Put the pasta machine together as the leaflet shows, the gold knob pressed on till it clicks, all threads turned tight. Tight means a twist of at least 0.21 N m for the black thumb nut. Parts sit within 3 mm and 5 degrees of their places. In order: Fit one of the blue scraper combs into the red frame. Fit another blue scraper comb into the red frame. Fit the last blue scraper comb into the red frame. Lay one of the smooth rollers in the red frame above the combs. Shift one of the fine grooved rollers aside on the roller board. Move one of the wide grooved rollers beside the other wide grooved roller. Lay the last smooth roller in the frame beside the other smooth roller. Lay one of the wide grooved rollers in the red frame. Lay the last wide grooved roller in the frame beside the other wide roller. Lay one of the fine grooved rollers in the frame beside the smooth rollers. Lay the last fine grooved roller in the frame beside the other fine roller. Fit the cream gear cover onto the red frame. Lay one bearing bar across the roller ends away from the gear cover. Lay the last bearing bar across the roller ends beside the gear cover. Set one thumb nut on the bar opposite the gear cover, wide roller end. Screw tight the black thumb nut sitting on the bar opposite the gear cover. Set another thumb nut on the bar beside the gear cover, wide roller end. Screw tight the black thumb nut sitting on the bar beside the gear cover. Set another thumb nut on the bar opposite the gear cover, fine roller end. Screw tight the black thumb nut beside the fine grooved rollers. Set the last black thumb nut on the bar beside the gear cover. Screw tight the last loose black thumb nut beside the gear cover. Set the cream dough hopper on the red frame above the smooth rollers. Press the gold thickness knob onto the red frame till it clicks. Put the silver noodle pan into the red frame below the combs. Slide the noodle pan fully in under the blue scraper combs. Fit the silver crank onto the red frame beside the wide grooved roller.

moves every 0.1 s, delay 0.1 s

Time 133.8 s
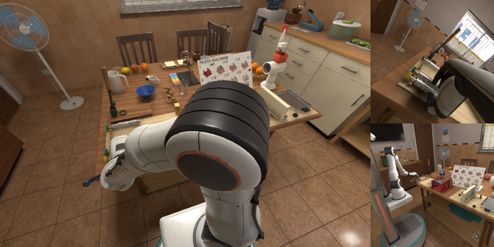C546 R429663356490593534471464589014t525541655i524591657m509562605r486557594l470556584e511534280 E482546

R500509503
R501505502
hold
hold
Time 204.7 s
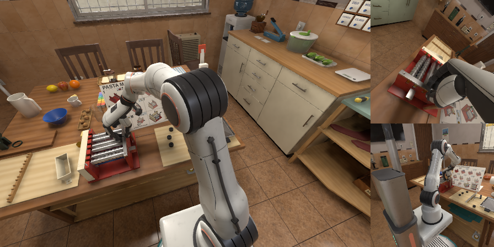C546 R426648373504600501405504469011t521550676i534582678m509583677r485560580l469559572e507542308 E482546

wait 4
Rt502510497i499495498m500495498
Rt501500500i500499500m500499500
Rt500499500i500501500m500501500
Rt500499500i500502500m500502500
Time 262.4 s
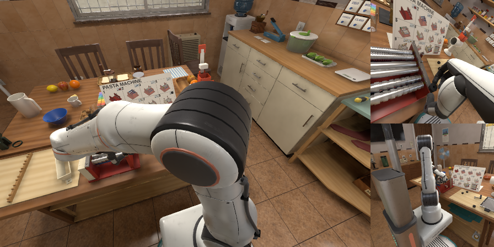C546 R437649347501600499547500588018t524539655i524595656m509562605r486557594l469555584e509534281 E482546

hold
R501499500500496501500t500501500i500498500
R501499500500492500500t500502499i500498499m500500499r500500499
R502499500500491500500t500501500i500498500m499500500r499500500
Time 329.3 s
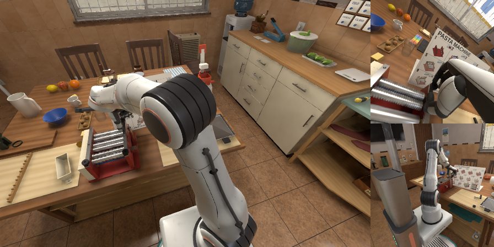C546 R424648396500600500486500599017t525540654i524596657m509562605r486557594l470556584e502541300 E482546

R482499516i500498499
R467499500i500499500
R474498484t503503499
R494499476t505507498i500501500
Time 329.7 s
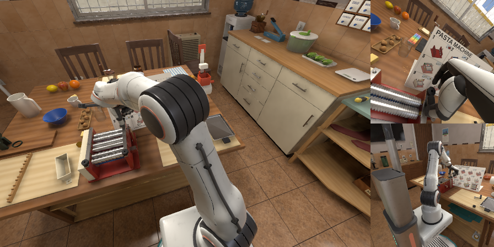C546 R415648399500600499486501599018t523538655i524593657m509562605r486557594l470556584e497544303 E482546

R520499484
R535498499t500501500
R529500515t500499500i500497499
R509500522t499499500i500494498
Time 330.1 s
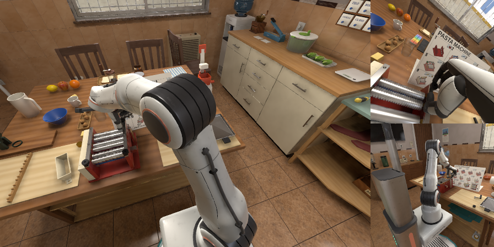C546 R424648396500600500486500599017t525541654i524596657m509562605r486557594l470556584e502541300 E482546

R483500516i500498500
R467499501
R474498484
R493498476t505507499
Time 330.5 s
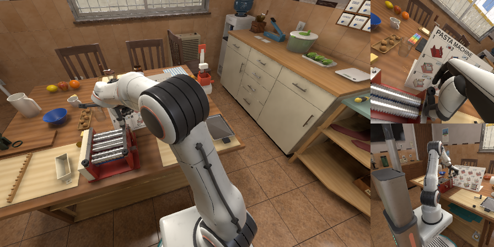C546 R415648399500600499486501599019t523538655i524593657m509562605r486557594l470556584e497544303 E482546

R520499483
R536498499t501501500
R529500515
R508500522t499499500i500495498
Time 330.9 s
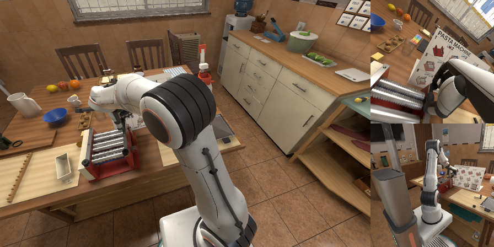C546 R424648397500600500486500599017t525541655i524595657m509562605r486557594l470556584e502541300 E482546

R482500515
R467500500
R474498484t503503500
R494498477t505507499
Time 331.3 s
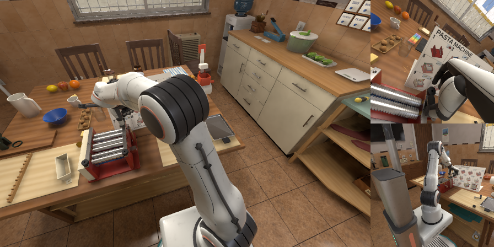C546 R415648400500600499486501599020t522536655i524593656m509562605r486557594l470556584e496544303 E482546

R520498483
R536498499t501500500
R530500515t499499500i500497499
R508500522t499499500i501495499
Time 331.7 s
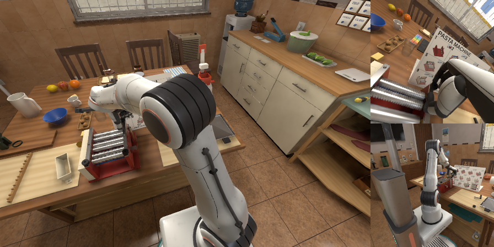C546 R424648397500600500486500599017t525540655i524595657m509562605r486557594l470556584e502541300 E482546

R482500515
R467500500
R475498485
R493498477t505507499
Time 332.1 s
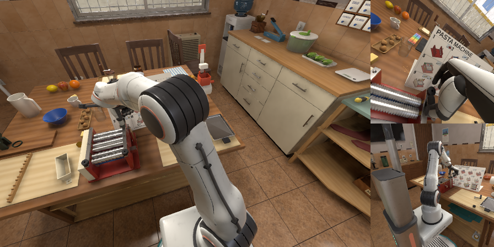C546 R415648399500600499486501599018t523538655i524593657m509562605r486557594l470556584e497544303 E482546

R520498483t502502500
R535498498t501500500
R529500515t499500500
R509500522i500494498
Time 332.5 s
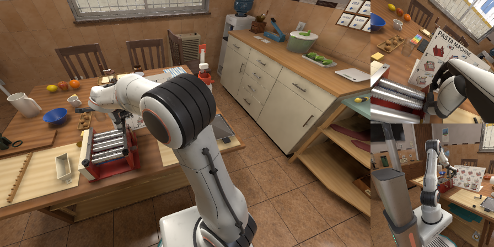C546 R424648396500600500486500599018t525540655i524595657m509562605r486557594l470556584e502541300 E482546

R483499516i500499500
R467500501
R474498484
R492498476t506507498
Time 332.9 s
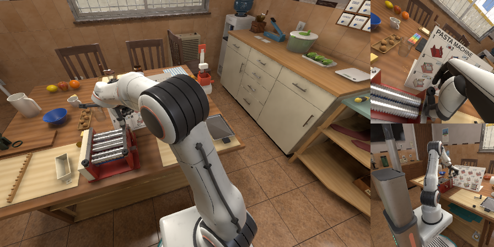C546 R415648400500600499486501599020t522536656i524593657m509562605r486557594l470556584e496544303 E482546

R520499484t502502499
R536498498
R529500514
R509500522t499499500i500495497
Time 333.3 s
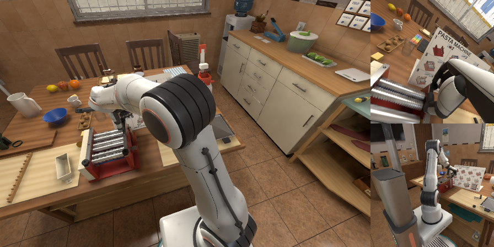C546 R424648398499600500486500599017t525540654i524594657m509562605r486557594l470556584e502541300 E482546

R483500516i500499499
R467499500
R474498484t503503500
R493498476t505507499
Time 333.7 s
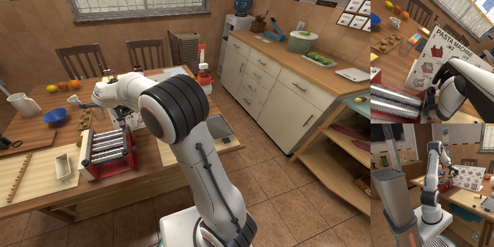C546 R415648399500600499486501599019t523538655i524593656m509562605r486557594l470556584e497544303 E482546

R520499483
R536498499t500501500
R529500515t500499500
R508500522t499499500i500494498
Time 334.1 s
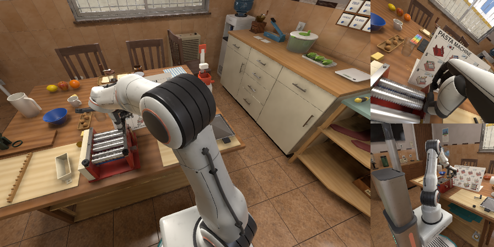C546 R424648396500600500486500599017t525541654i524595657m509562605r486557594l470556584e502541300 E482546

R482499515i500499500
R467499500
R474498485
R494498477t505507499
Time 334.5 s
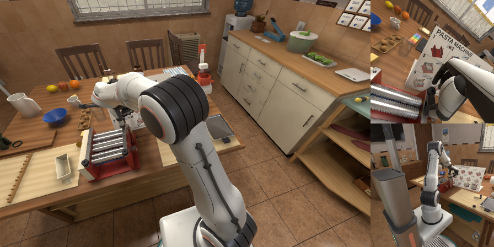C546 R415648400500600499486501599020t522536655i524593656m509562605r486557594l470556584e496544303 E482546

R520498483t502502500
R536498497t501500500
R531501502t500499500
R514500499i500494498
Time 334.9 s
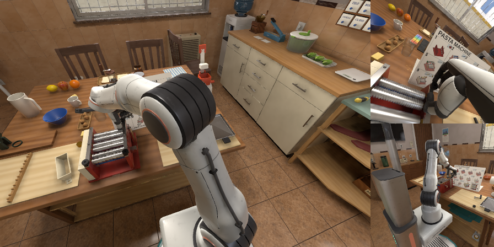C546 R424649395500600500486500599017t525540655i524594657m509562605r486557594l470556584e503540299 E482546

Rt499500500
Ri500499500
R501500501i500501500
R499499512
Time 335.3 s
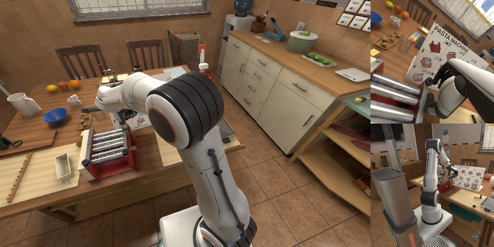C546 R425648396500600500486500599017t524540655i524593656m509562605r486557594l470556584e503540299 E482546

R496499523
R482499516
R468499500i500499500
R474498484t504503500
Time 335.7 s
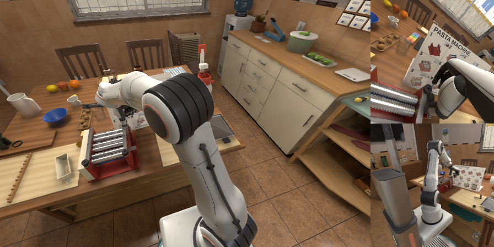C546 R417649401500600498486501599023t520534656i524594656m509562605r486557594l470556584e497544304 E482546

R492498476t506507498
R519498483t502503499
R535498498t500501500
R529500514t499500500
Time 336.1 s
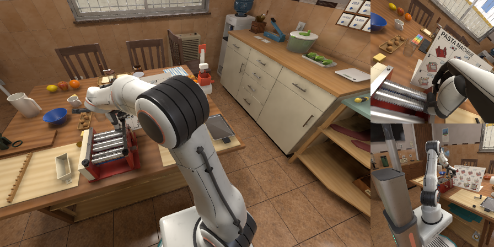C546 R422648396500600500486500599018t525541654i524598658m509562605r486557594l470556584e502541299 E482546

R509500522t499499500i500494498
R483500515i500499499
R467500501
R474498485
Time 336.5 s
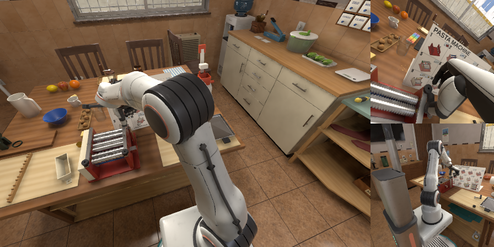C546 R419649401500600498486501599022t519535655i524593656m509562605r486557594l470556584e497544304 E482546

R494498476t505507499i500500501
R520498482
R535498498t500501500
R529501515
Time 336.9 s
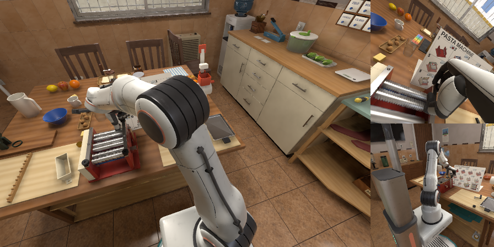C546 R419648395500600501486499599019t525541654i524599659m509562605r486557594l470556584e502541299 E482546

R509500523t499499500i500494497
R483499516i500499499
R467499500
R473498484
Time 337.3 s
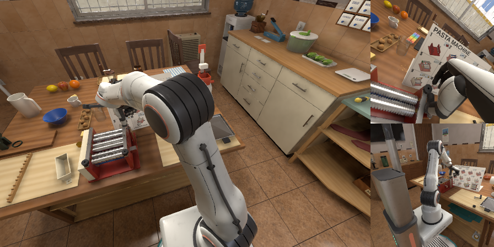C546 R419649401500600498486502599022t519535655i524593656m509562605r486557594l470556584e497544304 E482546

R493498477t505507499
R520499483
R536498498t500501500
R529500515t500499500
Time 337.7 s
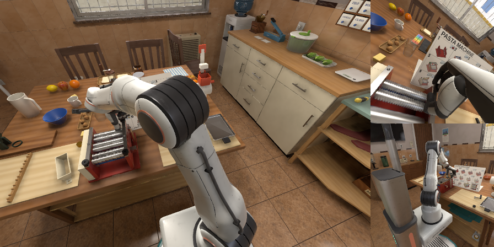C546 R422648396500600500486500599018t525541655i524598658m509562605r486557594l470556584e502541299 E482546

R509500522i500494498
R482500515i500499500
R467499501
R474498484
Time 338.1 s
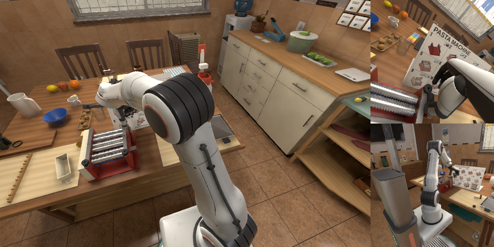C546 R419649401500600498486501599022t520534655i524593656m509562605r486557594l470556584e497544304 E482546

R494498476t504507499
R520499483t501503500
R535498499t500501500
R529500515
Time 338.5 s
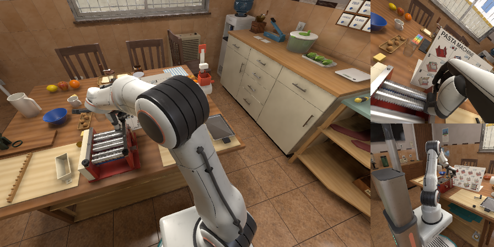C546 R419648395500600501486499599019t525540655i524599658m509562605r486557594l470556584e501541300 E482546

R509500522i500494498
R482499515i500498500
R467499501i500499500
R474498485i500501500
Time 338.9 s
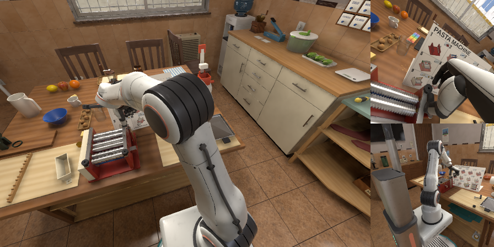C546 R417649401500600499486501599022t521534656i524593657m509562605r486557594l470556584e497544304 E482546

R494498477
R520499483
R535498498
R529500515i500496499
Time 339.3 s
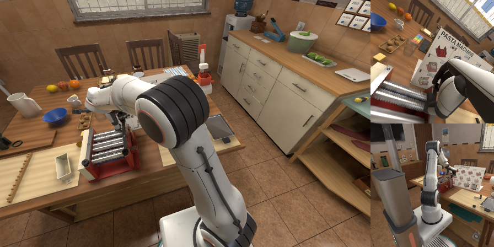C546 R419648395500600500486500599020t524540655i524599658m509562605r486557594l470556584e501541300 E482546

R509500523i500493498
R482500516i500498500
R467499500
R474497484
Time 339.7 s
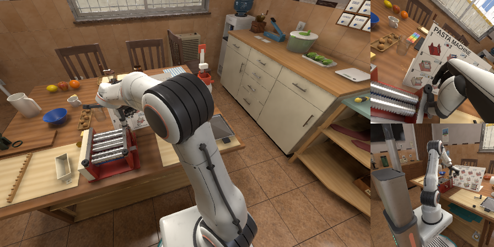C546 R419649401500600498486501599022t519535655i524593657m509562605r486557594l470556584e497544304 E482546

R493498477t505507499
R519499484
R535498498t500500499
R530500514t500499500
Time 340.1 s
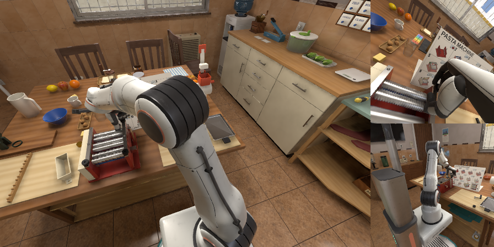C546 R419648395500600500486499599018t525541655i524599658m509562605r486557594l470556584e502541300 E482546

R509500522t499499500i500494498
R482500516i500499499
R467500501
R475498485
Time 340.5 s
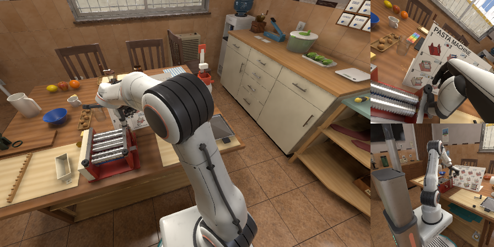C546 R419649401500600499486501599022t519535655i524593656m509562605r486557594l470556584e497544304 E482546

R493498476t506507499
R519499483
R536498498t500501500
R530500515t499500500
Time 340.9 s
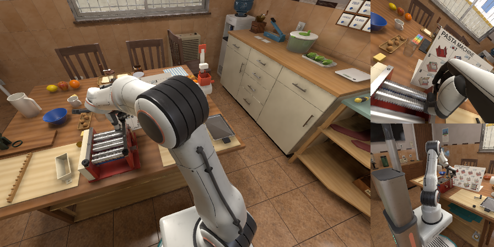C546 R419649395500600501486499599019t525540655i524599658m509562605r486557594l470556584e502541300 E482546

R508500522t499499500i500494499
R482500516i500499500
R467499501
R474498484
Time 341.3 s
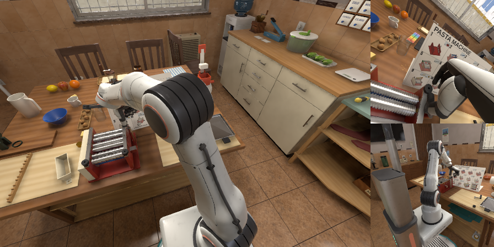C546 R417649401500600499486501599023t519534655i524593656m509562605r486557594l470556584e497544304 E482546

R492499476t506507499
R520499483
R536497499t500501500
R530500515
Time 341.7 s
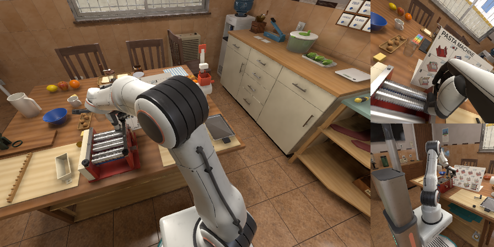C546 R420649395500600501486499599019t525540654i524599658m509562605r486557594l470556584e502541300 E482546

R508500522i500494498
R482499516t500499500i500499500
R467499501
R474498484
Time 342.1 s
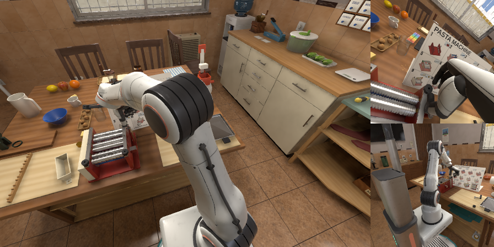C546 R419649402500600499486501599022t518535655i524593656m509562605r486557594l470556584e497544304 E482546

R493499476t506507499
R520499483
R536498497t500501500
R531500502
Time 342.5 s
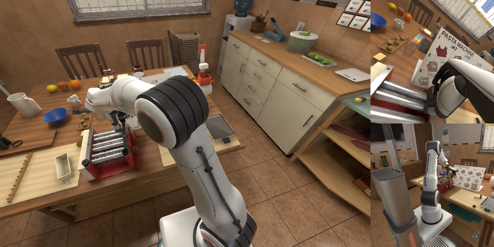C546 R422649396500600500486500599019t525540654i524599658m509562605r486557594l470556584e502541299 E482546

R514500499i500493498
Ri501498499
R501499500
hold
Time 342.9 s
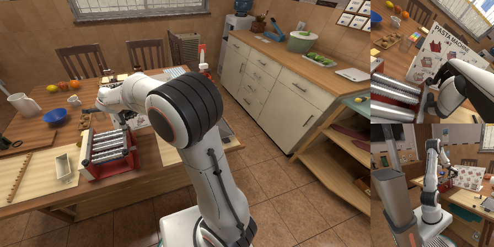C546 R425649395500600500486500599016t524540655i524593656m509562605r486557594l470556584e503540299 E482546

Ri500501500
hold
R502498500i499500500
hold
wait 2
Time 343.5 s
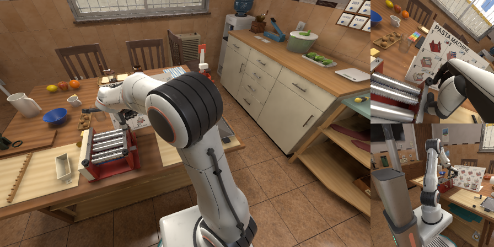C546 R425649396500600499486500599016t524540655i524593656m509562605r486557594l470556584e503540299 E482546

R499499513
R495499523
R480500515
R467499499
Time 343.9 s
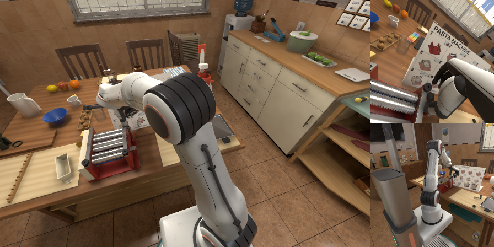C546 R421650402500600499486501599019t520537655i524593656m509562605r486557594l470556584e499544303 E482546

R475498483
R495499477t506507499
R522499485t502502499
R536498500t501500500
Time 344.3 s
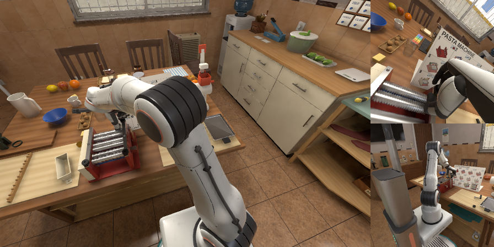C546 R418649395500600500486500599018t525540654i524597658m509562605r486557594l470556584e500542300 E482546

R528501515t499499500
R506500522
R480500514i500499500
R467499499
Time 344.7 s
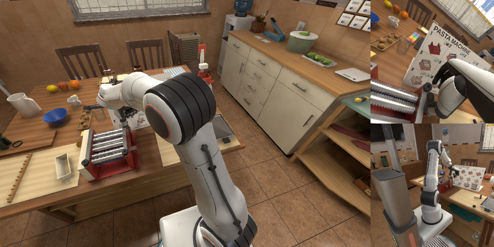C546 R419650401500600499486501599022t518535655i524594657m509562605r486557594l470556584e499544304 E482546

R475498483t504503500
R495499476t506507499
R522499484
R536498501t501500500
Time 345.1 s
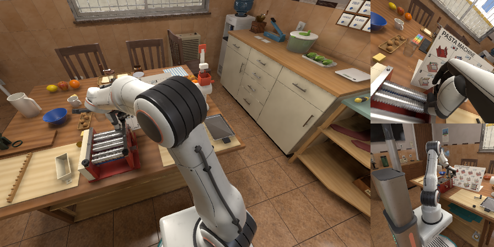C546 R418649395500600500486500599018t525541654i524597658m509562605r486557594l470556584e500542300 E482546

R528501516t499499500
R505499522i500495498
R480499514i500499499
R468499499
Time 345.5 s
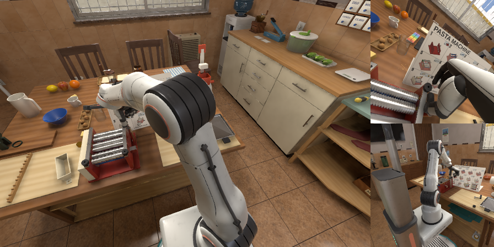C546 R421650402500600499486501599019t520537654i524593656m509562605r486557594l470556584e499544304 E482546

R476498483t504503500
R493499476t509507500
R521500484t503503500
R536498501t500501500
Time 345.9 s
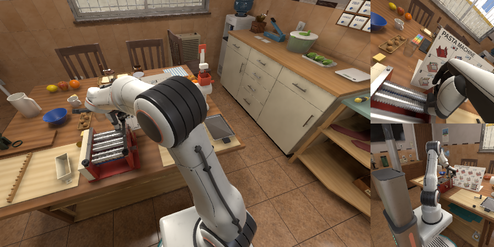C546 R418649395500600500485500599018t525540655i524597657m509562605r486557594l470556584e500542300 E482546

R529500516t499499500i500496499
R507500522t499499500i500495499
R480500514i500499500
R467499500
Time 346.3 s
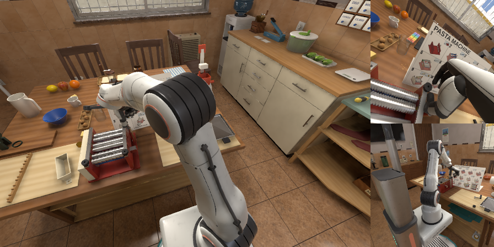C546 R419650402500600499486501599022t517535655i524593656m509562605r486557594l470556584e498544304 E482546

R476499490
R493500488t509507499
R511501493
R516498498t500501500
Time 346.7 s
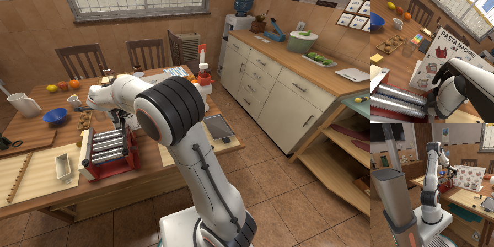C546 R418650398500600500486500599016t527541654i524593656m509562605r486557594l470556584e498544302 E482546

R512498500
Rt495499500
Rt493498500
Rt492498500
Rt491498500
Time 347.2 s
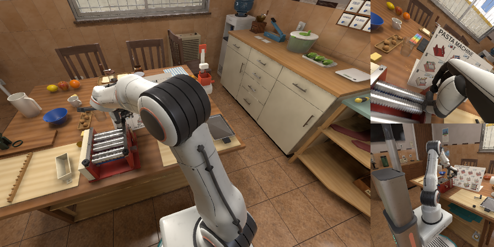C546 R419650398500600500487500599015t530541655i524593656m509562605r486557594l470556584e499543302 E482546

R505500500500504500500t490498500
R506500500500509500500t489498500
R506499499500510499500t488498500
R506500499500508499500t492502500i500497500
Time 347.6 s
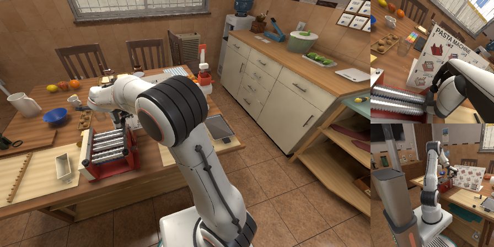C546 R419649398500600500497500600016t528540655i524593656m509562605r486557594l470556584e497544302 E482546

R506500500500505499500t496505500i501495500
hold
Ri500501500
Rt496505499i499501500
hold
